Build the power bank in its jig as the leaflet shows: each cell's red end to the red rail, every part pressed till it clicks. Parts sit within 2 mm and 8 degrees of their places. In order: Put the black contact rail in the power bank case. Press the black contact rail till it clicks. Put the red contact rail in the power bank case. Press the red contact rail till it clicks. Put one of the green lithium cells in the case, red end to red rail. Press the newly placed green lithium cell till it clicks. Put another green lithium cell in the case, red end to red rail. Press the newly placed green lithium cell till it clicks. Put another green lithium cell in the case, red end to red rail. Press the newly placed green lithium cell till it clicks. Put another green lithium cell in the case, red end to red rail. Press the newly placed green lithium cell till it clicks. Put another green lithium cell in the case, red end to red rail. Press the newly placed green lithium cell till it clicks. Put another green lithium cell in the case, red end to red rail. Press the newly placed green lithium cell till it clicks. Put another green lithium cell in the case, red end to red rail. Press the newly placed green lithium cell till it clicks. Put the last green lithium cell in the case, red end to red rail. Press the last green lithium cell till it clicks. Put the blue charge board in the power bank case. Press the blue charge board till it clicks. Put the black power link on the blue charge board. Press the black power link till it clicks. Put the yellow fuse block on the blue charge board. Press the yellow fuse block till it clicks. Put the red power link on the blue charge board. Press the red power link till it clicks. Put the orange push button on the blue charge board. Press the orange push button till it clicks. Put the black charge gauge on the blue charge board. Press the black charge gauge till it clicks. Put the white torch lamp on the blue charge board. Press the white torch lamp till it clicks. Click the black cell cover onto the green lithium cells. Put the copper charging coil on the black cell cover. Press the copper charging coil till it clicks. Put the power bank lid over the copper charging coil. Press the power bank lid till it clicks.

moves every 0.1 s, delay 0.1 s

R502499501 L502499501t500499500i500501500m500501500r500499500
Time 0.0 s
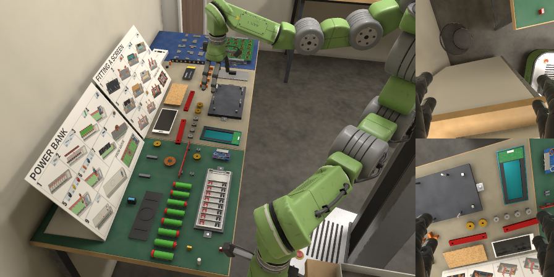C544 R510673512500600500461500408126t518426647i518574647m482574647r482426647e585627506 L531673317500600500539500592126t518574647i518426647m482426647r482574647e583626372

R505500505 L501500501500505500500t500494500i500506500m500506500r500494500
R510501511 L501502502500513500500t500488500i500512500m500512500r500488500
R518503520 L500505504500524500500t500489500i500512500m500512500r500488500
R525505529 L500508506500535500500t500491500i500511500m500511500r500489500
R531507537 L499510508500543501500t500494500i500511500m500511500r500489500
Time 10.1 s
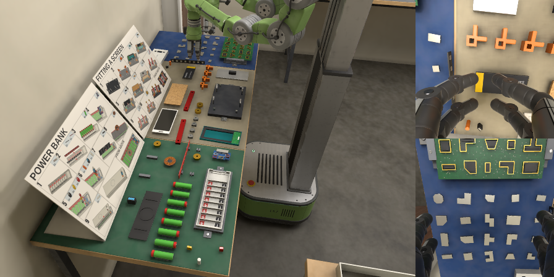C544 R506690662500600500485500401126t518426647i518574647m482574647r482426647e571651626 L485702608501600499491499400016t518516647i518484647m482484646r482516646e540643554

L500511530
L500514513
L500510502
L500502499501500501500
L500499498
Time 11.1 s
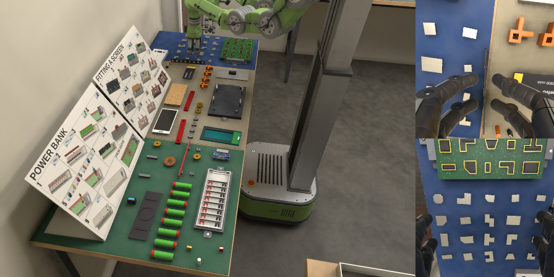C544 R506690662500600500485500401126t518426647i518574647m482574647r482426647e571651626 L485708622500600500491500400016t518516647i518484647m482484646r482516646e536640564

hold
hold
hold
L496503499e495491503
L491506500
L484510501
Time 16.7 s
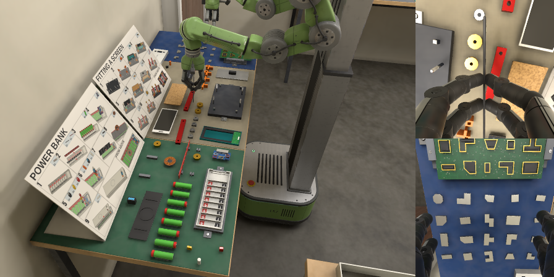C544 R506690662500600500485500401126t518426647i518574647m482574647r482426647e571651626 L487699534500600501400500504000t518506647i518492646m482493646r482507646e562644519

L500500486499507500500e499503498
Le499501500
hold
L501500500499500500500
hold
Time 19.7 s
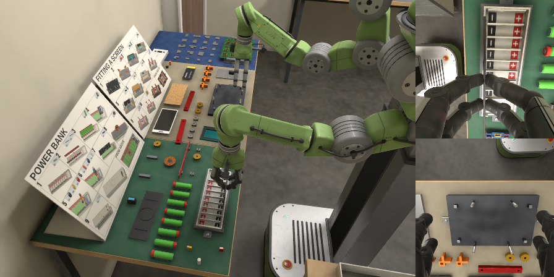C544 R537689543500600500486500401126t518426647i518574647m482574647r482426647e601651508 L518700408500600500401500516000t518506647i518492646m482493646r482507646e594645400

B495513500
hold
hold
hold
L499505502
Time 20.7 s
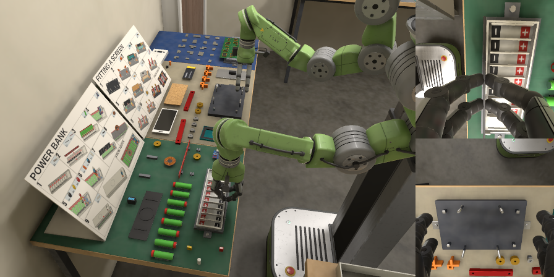C544 R539690537500600500486500401126t518426647i518574647m482574647r482426647e603651502 L517708403501600500401501516000t518506647i518492646m482493646r482507646e593648395

L500508501
hold
hold
hold
hold
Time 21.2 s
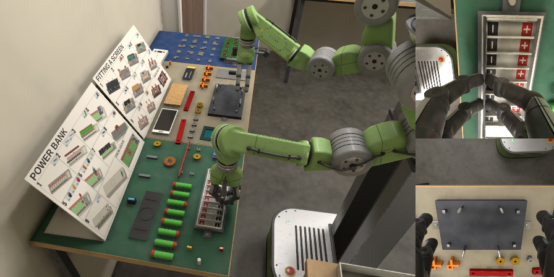C544 R539690537500600500486500401126t518426647i518574647m482574647r482426647e603651502 L516712404500600500401500517000t518506647i518492646m482493646r482507646e593650395

hold
hold
L500500500
hold
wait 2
L501504498
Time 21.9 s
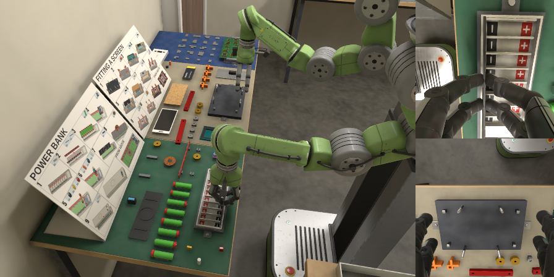C544 R539690537500600500486500401126t518426647i518574647m482574647r482426647e603651502 L516713404500600500401500517000t518506647i518492646m482493646r482507646e593650395

L502508496501501500500
L501509496
L501508498
L501505500
L501501500500500501500
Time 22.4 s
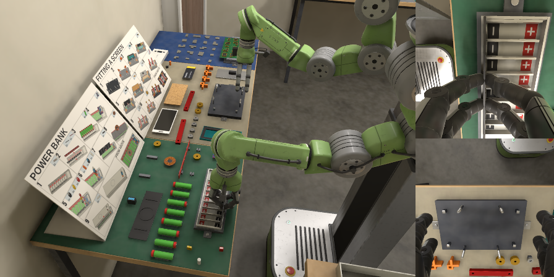C544 R539690537500600500486500401126t518426647i518574647m482574647r482426647e603651502 L516716403500600501402500518000t518506647i518492646m482493646r482507646e593651394

L501500500
hold
Lt500491496i500513494m500511495r500490496
Lt500497499i500505499m500504499r500497499
Lt500501500i500499500m500499500r500501500
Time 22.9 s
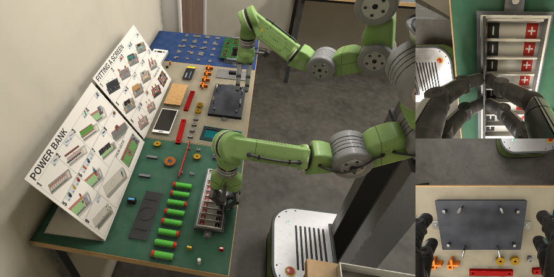C544 R539690537500600500486500401126t518426647i518574647m482574647r482426647e603651502 L516717403499600500402499518000t519506646i518492646m482493646r482507646e593652394

Lt500502500m500499500r500501500
Li500499499m500499499r500502499
Lt500502500i500498500m500498500r500502500
Lt500506500i500495500m500495500r500505500
Lt500507500
Lt500507500i500498500m500498500
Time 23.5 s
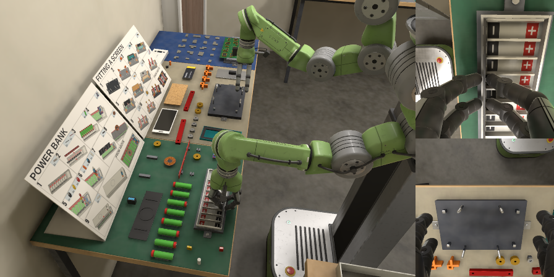C544 R539690537500600500486500401126t518426647i518574647m482574647r482426647e603651502 L516717403499600500402499518005t519509646i518489647m482489647r482510646e593652394

Lt500505500
L501499500r500502501
L501494500500499499500i500502499m500502499r500499500
L501490501500498499500t500494499i500509497m500509497r500491497
L501492501t500487495i500517492m500517492r500482492
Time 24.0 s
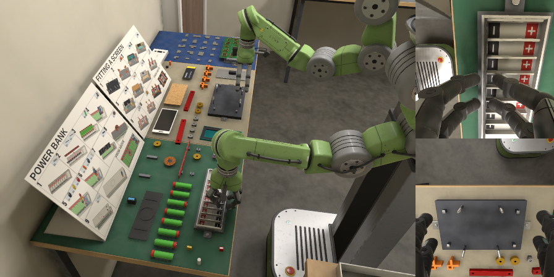C544 R539690537500600500486500401126t518426647i518574647m482574647r482426647e603651502 L516715403500600500401500517013t519516646i518487646m482488646r482513647e593651394

Lt500500501i500498501m500497501r500502501
Lt500503502
Lt500502503i500495504m500498503r500502503
Lt500496501i500502502m500503501r500497501
Lt500495500m500505500r500495500
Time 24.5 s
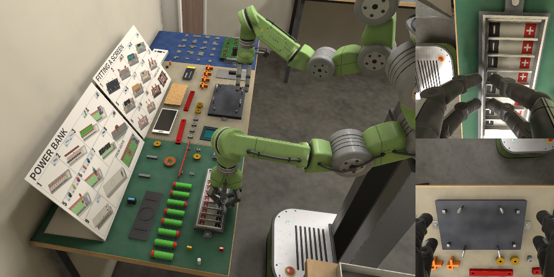C544 R539690537500600500486500401126t518426647i518574647m482574647r482426647e603651502 L516714403500600501401500516008t519512647i518489647m482489647r482511647e593651394

Lt500494500i500506500m500506500r500494500
Lt500498499i500503499m500502499r500498499
L501501500t500492496i500512494m500512494r500487494
L501504500t500482491i500525486m500526486r500474485
L501506499t500480489i500528483m500528483r500471482
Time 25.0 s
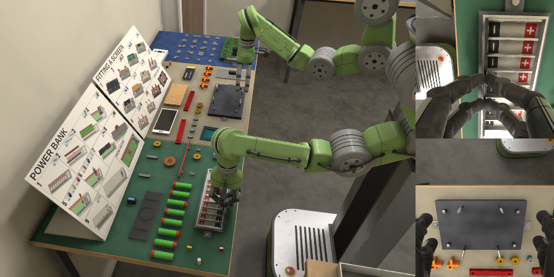C544 R539690537500600500486500401126t518426647i518574647m482574647r482426647e603651502 L516715403500600500401500516000t519506646i518495646m482494646r482505646e593651394

L501507499t500488494i500518491m500518491r500481490
L501510499t500490495r500483491
L501512499t500489494i500518491m500518491r500481490
L502512499t500490495i500515493m500515493r500484492
L502512499t500488495i500517492m500517492r500483492
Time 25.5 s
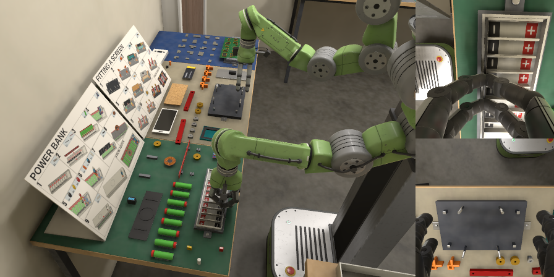C544 R539690537500600500486500401126t518426647i518574647m482574647r482426647e603651502 L516715403499600501401499516000t519504645i518497645m482496645r482504646e593651394

hold
L502512499t500491496i500514494m500514494r500485493
Lt500493497i500511496m500511496r500488495
Lt500496498i500507498m500507498r500492497
L502511499
L502505499
L501498499t500496498i500505498m500505498r500494497
L500491501t500499499i500501499m500502499r500499499
L497486504t500503500i500495501m500497500r500504500
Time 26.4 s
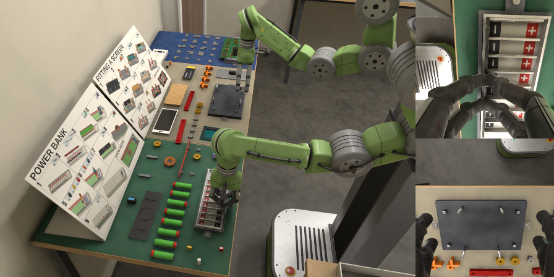C544 R539690537500600500486500401126t518426647i518574647m482574647r482426647e603651502 L516715403500600501401500516000t519506646i518497645m482495646r482505646e593651394

L489485514t500508500i500490501m500491500r500508500
L480487525t500508500i500490501m500490500r500509500
L472491532r500507500
L468495535t500503500i500496500
L468497536
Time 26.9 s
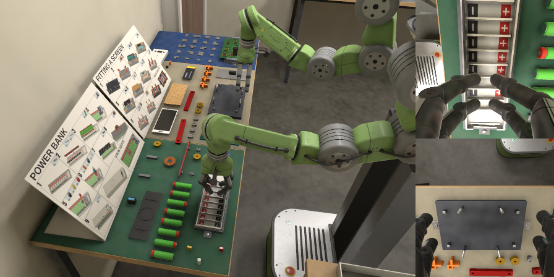C544 R539690537500600500486500401126t518426647i518574647m482574647r482426647e603651502 L508709413500600500401500516013t519515647i518486646m482486646r482514647e583648398

L469497536
L469497535
L469496535
L471496533
L473497530
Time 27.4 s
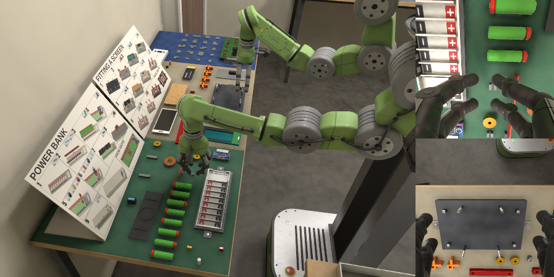C544 R539690537500600500486500401126t518426647i518574647m482574647r482426647e603651502 L490708432501600500401501516016t519516646i518484646m482484646r482516647e563642408

L480498523
L487498515
L494499506
L499499501
hold
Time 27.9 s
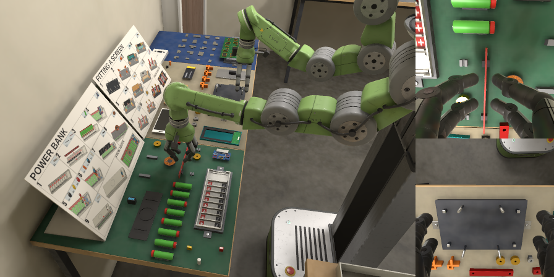C544 R538690537500600500486500401126t518426647i518574647m482574647r482426647e603651502 L480707443501600500401501516016t519516646i518484646m482484646r482516647e552635416

hold
hold
hold
L502505507
L503510515
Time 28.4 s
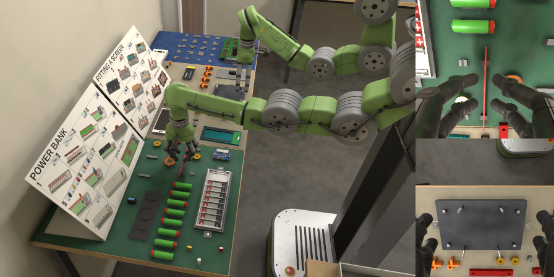C544 R539690537500600500486500401126t518426647i518574647m482574647r482426647e603651502 L480707444500600501401500516016t519516646i518484646m482484646r482516647e552635415

L504517519
L505521520
L504520512
L502514504
L501508499
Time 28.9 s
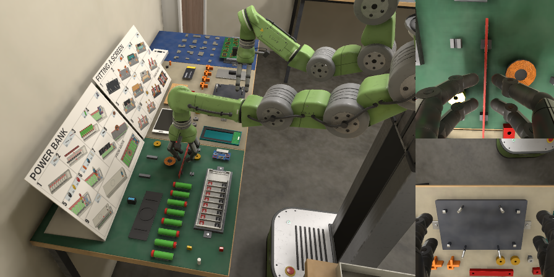C544 R539690537500600500486500401126t518426647i518574647m482574647r482426647e603651502 L481717453501600500401501516016t519516646i518484646m482484646r482516647e550635421

hold
hold
Lt500497500i500502500m500502500r500497500
Lt500495500i500504500m500504500r500495500
Li500504500r500495500
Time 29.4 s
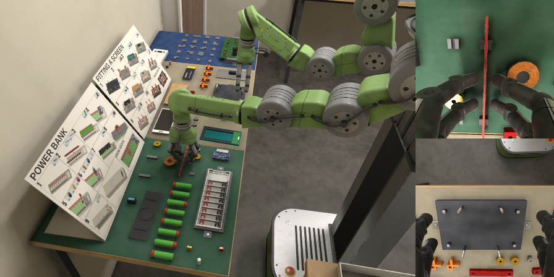C544 R539690537500600500486500401126t518426647i518574647m482574647r482426647e603651502 L481719452500600501401500516013t519514646i518485646m482485646r482515647e549636421

Lt500495500i500505500m500504500r500495500
Lt500495500i500505500m500504500r500495500
Lt500495500i500505500m500504500r500495500
Lt500495500i500505500m500504500r500495500
Lt500501500i500500499m500505500
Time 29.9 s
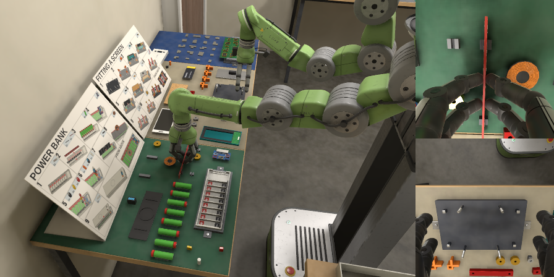C544 R539690537500600500486500401126t518426647i518574647m482574647r482426647e603651502 L481719452500600501401500516001t519507647i518491647m482490647r482508647e549636421

Lt500497498i500505497m500504498r500495497
Lt500492496i500512494m500510495r500489494
Lt500488494i500517492m500515492r500483491
hold
Lm500515493
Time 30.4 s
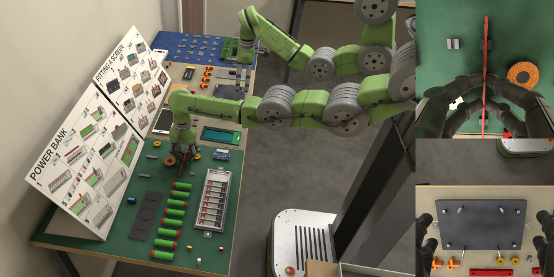C544 R539690537500600500486500401126t518426647i518574647m482574647r482426647e603651502 L481719452500600501401500516000t519506646i518492646m482492646r482506646e549636421

hold
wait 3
L502498498
hold
hold
hold
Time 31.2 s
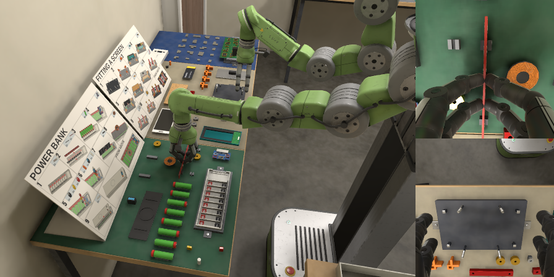C544 R539690537500600500486500401126t518426647i518574647m482574647r482426647e603651502 L481718452500600501401500516000t519506646i518492646m482492646r482506646e550636421

L502494499
L502487498
L504480491
L507477482
L513483468
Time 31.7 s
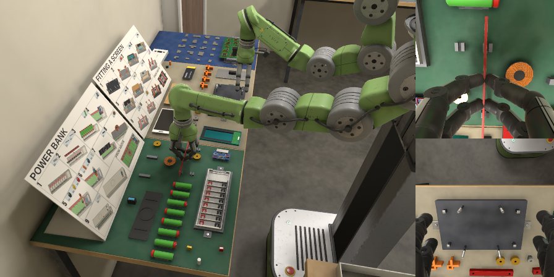C544 R539690537500600500486500401126t518426647i518574647m482574647r482426647e603651502 L482712450500600501401500516000t519506646i518492646m482492646r482506646e552637419

L517491457
L519497451
L519499450
L519501451
L519501451
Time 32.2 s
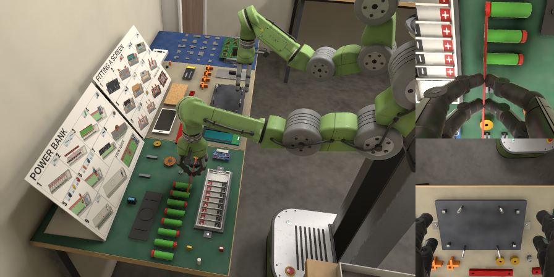C544 R539690537500600500486500401126t518426647i518574647m482574647r482426647e603651502 L491709427499600501401499516000t519506646i518492646m482492646r482506646e565644406

L519502453
L517503458
Re499501500 L512507470e510497490
L506509484
L502507494
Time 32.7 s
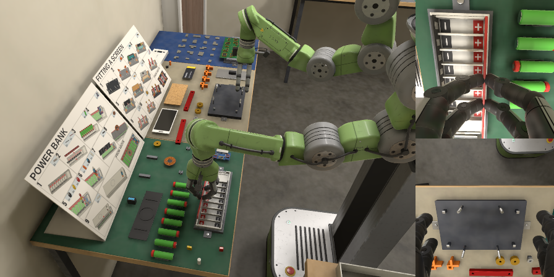C544 R539690537500600500486500401126t518426647i518574647m482574647r482426647e603651502 L499711406500600501401500516000t519506646i518492646m482492646r482506646e576647397

hold
hold
hold
L501503500499500500500
L500508500
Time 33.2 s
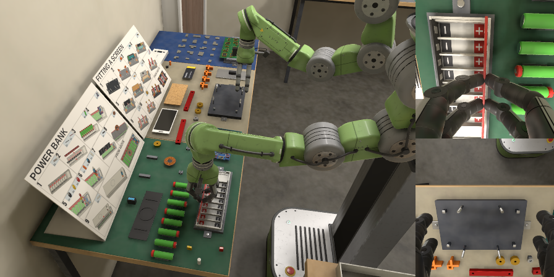C544 R539690537500600500486500401126t518426647i518574647m482574647r482426647e603651502 L499712406500600500401500516000t519506646i518492646m482492646r482506646e576647397

L500510500
L500509500
hold
L501501499
hold
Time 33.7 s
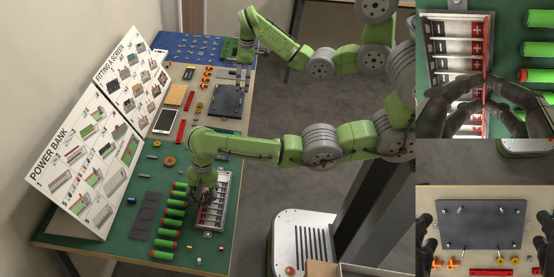C544 R539690537500600500486500401126t518426647i518574647m482574647r482426647e603651502 L499717406500600500401500516000t519506646i518492646m482492646r482506646e575648397

hold
Lt500492496i500511495m500512494r500488494
Lt500497499i500504499m500504499r500496499
Lt500501500i500499500m500499500r500501500
Lt500501500i500499500m500499500r500501500
Lt500502500i500498500m500498500r500502500
Lt500502500i500498500m500498500
Lt500503500i500497500m500497500r500503500
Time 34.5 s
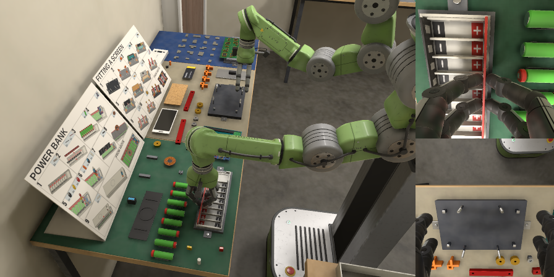C544 R539690537500600500486500401126t518426647i518574647m482574647r482426647e603651502 L499717406500600500401500516003t519509647i518490646m482490646r482508647e575648397

Lt500503500r500504500
Lt500503500r500504500
Li500499500
L501498500
L501494500t500501500
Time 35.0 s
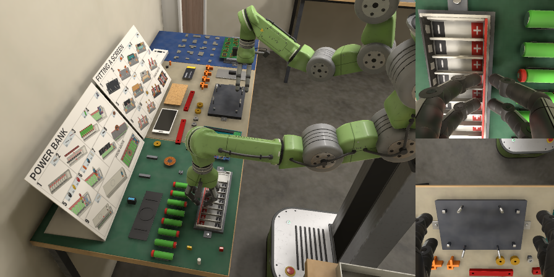C544 R539690537500600500486500401126t518426647i518574647m482574647r482426647e603651502 L499717406500600500401500516010t519513647i518487646m482487646r482513647e575648397

L502490500
L502492500m500499500
hold
hold
L500499500t500497500i500502500m500503500r500497500
Lt500495500i500505500m500505500r500494500
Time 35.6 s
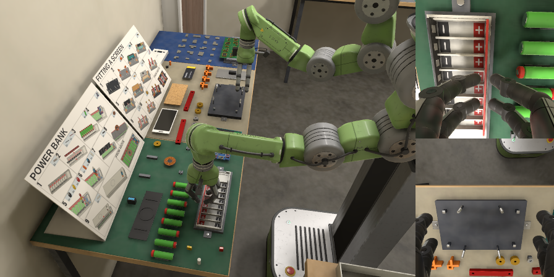C544 R539690537500600500486500401126t518426647i518574647m482574647r482426647e603651502 L499714406500600500401500516011t519513647i518487646m482487646r482513647e576648397

Lt500495500
Lt500495500i500505500m500505500r500494500
Lt500495500i500505500m500505500r500495500
L501502499t500498500i500502500m500503500r500499499
L501504499t500493496i500511495m500511495r500488494
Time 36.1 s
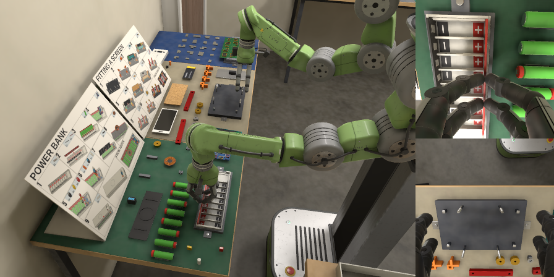C544 R539690537500600500486500401126t518426647i518574647m482574647r482426647e603651502 L499714406500600500401500516000t519507647i518492647m482492647r482506647e576648397

L501506500t500489495i500516493m500515493r500484492
L501507500t500488495i500517492m500516492r500482492
L502508500t500496498i500507497m500507497r500492497
L502511499t500496498
L502512499
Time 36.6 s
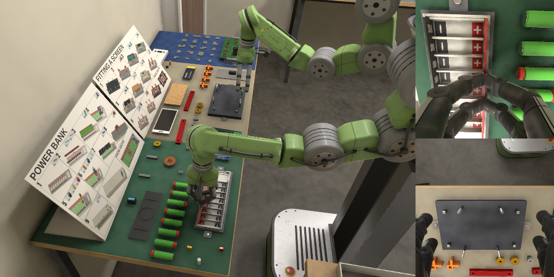C544 R539690537500600500486500401126t518426647i518574647m482574647r482426647e603651502 L499715406500600500401500516000t519503646i518495646m482495646r482503646e575648397

hold
hold
L503504499
L503497499t500497499
L502490499t500500499i500503499m500503499r500498499
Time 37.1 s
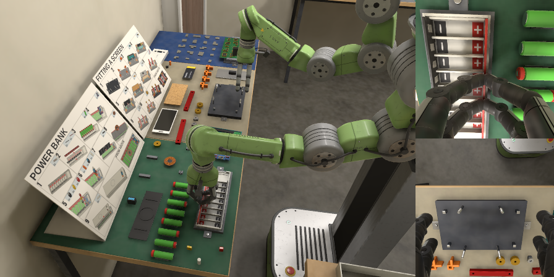C544 R539690537500600500486500401126t518426647i518574647m482574647r482426647e603651502 L499715406500600500401500516000t519504646i518495646m482494646r482503646e575648397

L500484496500497500500t500508500i500494500m500495500r500507500
L493485484500484500500t500513500i500488500m500489500r500513500
L484490471500471500500t500511501i500488501r500512501
L478495462500464500500m500492501r500509501
L475499458500461500500
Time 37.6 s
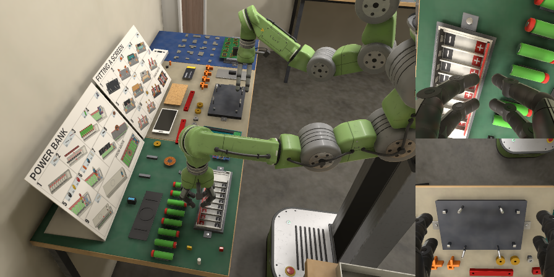C544 R539690537500600500486500401126t518426647i518574647m482574647r482426647e603651502 L495710399500600500400500494014t519516646i518486646m482486646r482514646e572646395

L474500457500459500500
L475500458499459501500
L476499458499459501500
L477499459499459501500
L478499461499461501500
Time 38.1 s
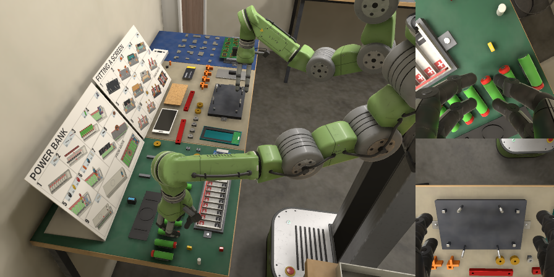C544 R539690537500600500486500401126t518426647i518574647m482574647r482426647e603651502 L480710374501600500438501421020t519518647i518482647m482482647r482518647e558643386

L480500465499466501500
L485500473500474501500
L490500483500483501500
L496500492499492501500
L500499498
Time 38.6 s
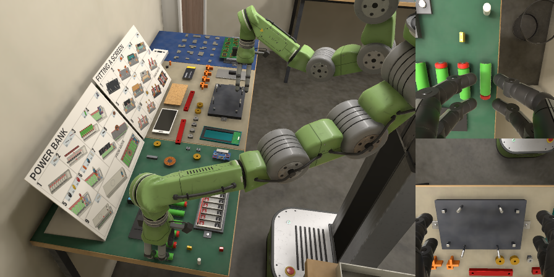C544 R538690537500600500486500401126t518426647i518574647m482574647r482426647e603651502 L471711359500600500483500401020t519518647i518482647m482482647r482518647e546635377

hold
hold
hold
hold
L501500501
L501500502
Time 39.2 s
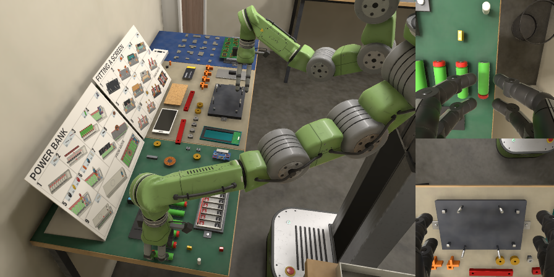C544 R539690537500600500486500401126t518426647i518574647m482574647r482426647e603651502 L471711359500600500484500401020t519518647i518482647m482482647r482518647e546635377

hold
hold
hold
L501504500
L501510500
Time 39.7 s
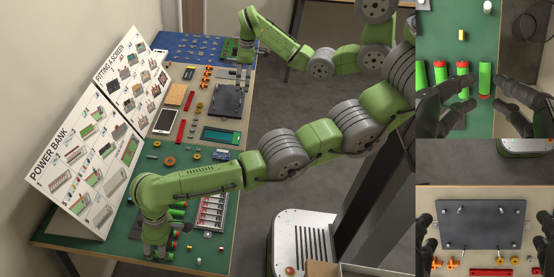C544 R539690537500600500486500401126t518426647i518574647m482574647r482426647e603651502 L471711360500600500483500401020t519518647i518482647m482482647r482518647e546635377

L501515500
L501517500
L502514500
L502509500
L501504500
